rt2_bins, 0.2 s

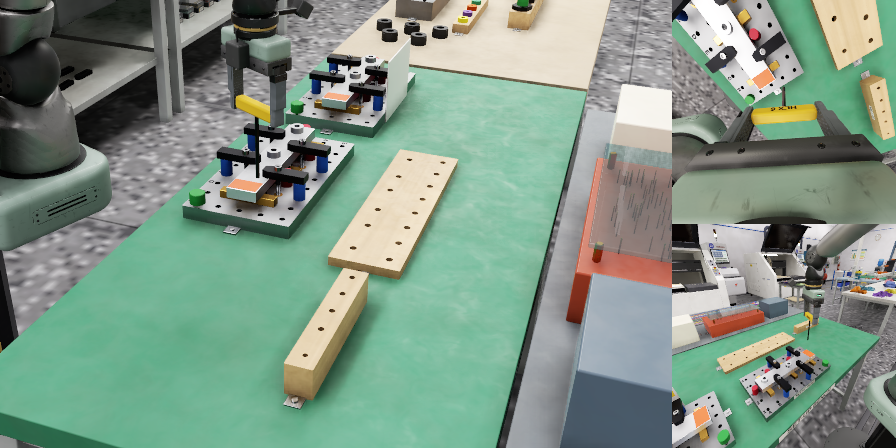R 202 -372 1035, 0 0 -100, -12 -99 0, 86. Base. Camera -694 -1235 1547, 68 53 -50, 63 -78 3

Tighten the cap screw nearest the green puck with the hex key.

0 148 154 129 127 129 186 79 128 128 128
